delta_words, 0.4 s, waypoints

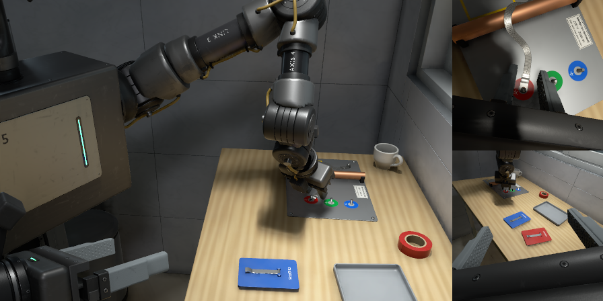R -117 343 388, 72 23 65, 68 -36 -63, 110. L 212 555 853, 37 82 44, 76 0 -65, 30. Camera 1376, 0 46 89, 100 0 0

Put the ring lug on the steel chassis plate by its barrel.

R right 0 L down 4
